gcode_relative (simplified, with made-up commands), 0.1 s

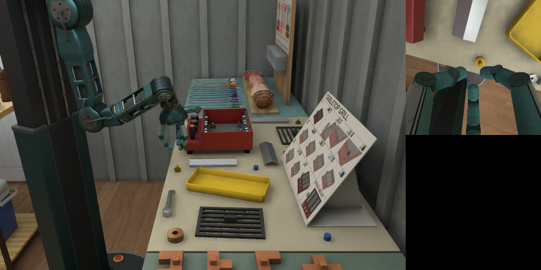R 329 152 98, 3 3 -100, 21 -98 -2, 24, tips 0 -20 152, 18 10 152, -18 10 152. Base. Camera 950 -840 627, -42 82 -39, 89 45 -3

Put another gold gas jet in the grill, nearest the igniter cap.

G91 G1 X1.2 Y-4.7 Z-8.2 A-0.3 B0.7 C-0.3 S24.5
